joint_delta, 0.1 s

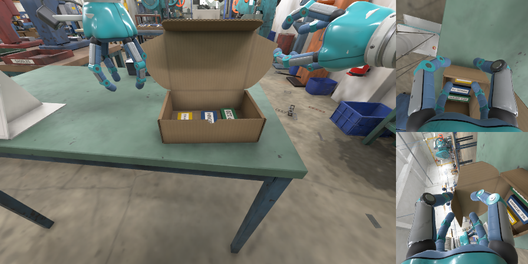R joints 29 58 -48 133 -15 -49 -49, 489 -182 221, 92 38 -14, -39 74 -55, 48, tips 0 -31 123, 30 0 123, 0 30 123, -31 0 123. L joints 76 43 -68 93 84 -90 -57, 479 155 151, 0 1 -100, 52 85 1, 59, tips 0 36 123, 36 0 123, 0 -36 123, -36 0 123. Torso joints 485. Base. Head 0 40. Camera 161 0 268, 77 0 -64, 0 -100 0

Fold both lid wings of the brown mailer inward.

R553527531527714402543501t500500500i500500500m500500500r500500500 L500500500500500500500499t500500500i500500500m500500500r500500500 B500500500
